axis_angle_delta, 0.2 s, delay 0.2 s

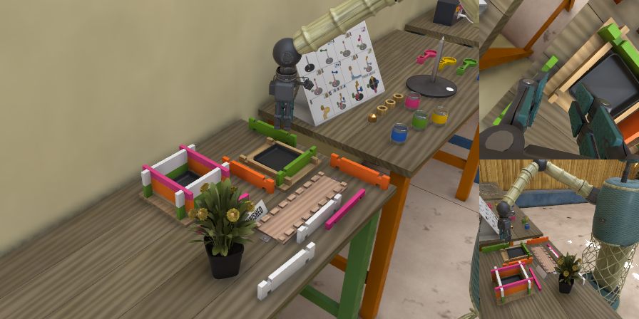R 820 -368 110, 0 -1 -100, -31 95 -1, 42. Base. Camera 224 890 911, 43 -70 -57, -85 -52 0

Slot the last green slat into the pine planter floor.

position: 2.9 -2.8 -0.2; rotation: 0.01 0.01 -1.00 17.4
base: 0.0 0.0 0.0
